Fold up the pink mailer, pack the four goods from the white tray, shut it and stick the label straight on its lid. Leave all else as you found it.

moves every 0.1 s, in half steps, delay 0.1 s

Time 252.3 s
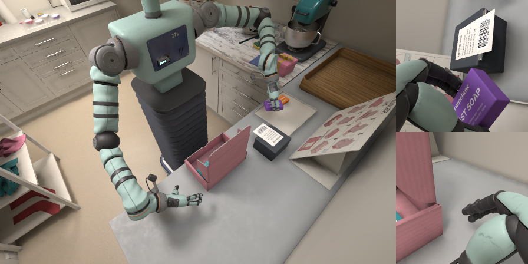C552 R475674309530573562591497459081t513490603i518589604m503589605e397639349 L575661406531595502496499600048t513492605i518432605m504432605e570601501

L402498454500472500500
L400496455500474500500
L402496457500474500500t499488499m500505499
L402498457499474499500
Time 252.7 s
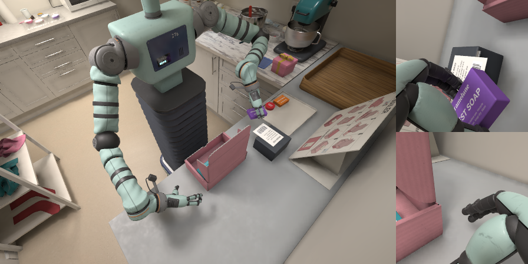C552 R475674309530573562591497459081t513490603i518589604m503589605e397639349 L553661395529595508475500597048t513492605i518432605m504432605e568617484

L402500454499474499500
L405502451500474500500
L411508446500474500500
L414514440500474500500
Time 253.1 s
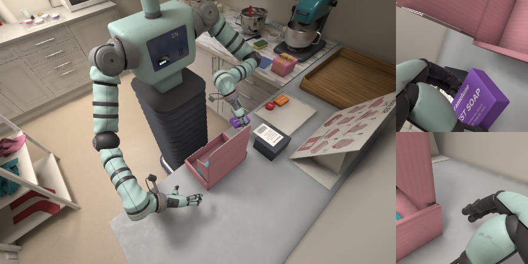C552 R475674309530573562591497459081t513490603i518589604m503589605e397639349 L532662384527595513456500590048t512492605i517432605m504432605e556633461

L417518435500476500500e400536410
L426520429500478500500e410514414
L449516419499482499500e437484414
L474518411499488499500
